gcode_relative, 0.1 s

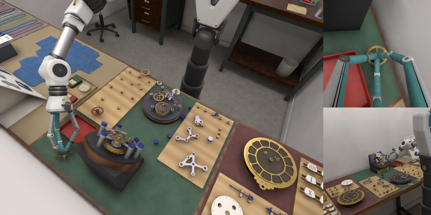R 741 -240 893, 58 42 -70, 67 -73 12, 0, tips 0 -6 199, 5 3 199, -5 3 199. Camera 827 175 1547, -56 -25 -79, -50 86 8

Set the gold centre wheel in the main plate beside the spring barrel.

G91 G1 X-8.3 Y-0.8 Z12.7 A0.1 B0.5 C-0.5 S0.0
